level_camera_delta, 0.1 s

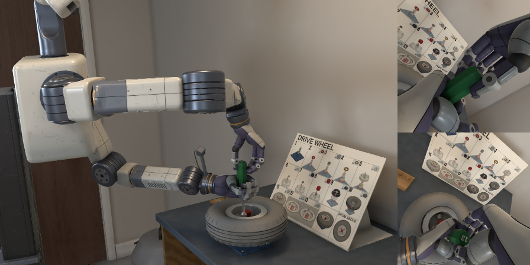R 104 455 1406, -32 94 -11, 89 34 31, 25, tips 16 27 124, 21 69 125, 4 65 124, -13 62 121, -28 64 110. L 132 510 1354, 48 3 -88, -88 -6 -48, 10, tips 15 -7 125, 19 -32 83, 6 -33 82, -9 -30 79, -18 -32 71. Base. Camera 1562, -1 24 97, 100 6 0

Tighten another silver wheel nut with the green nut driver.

R499500500499560501485t503517495i499486496m500496499r500500500l500501500 L500500500500500500499t500500500i500500500m500500500r500500500l501500501 B500500500
